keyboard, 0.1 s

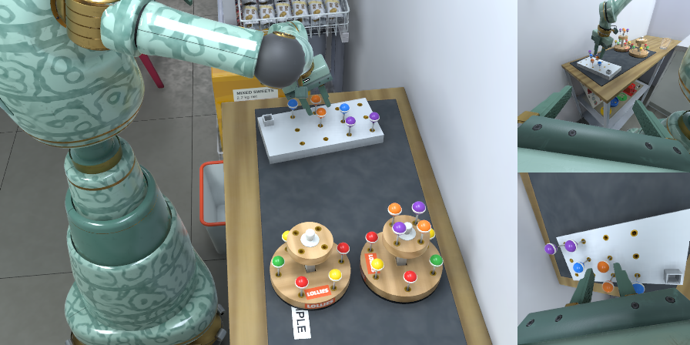R 81 993 1128, 32 95 7, -92 33 -21, 35. L -274 896 1390, 71 35 -61, -69 22 -69, 110. Base. Camera 1095, -4 73 68, 100 6 0

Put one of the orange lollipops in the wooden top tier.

R> d2 f6 w1
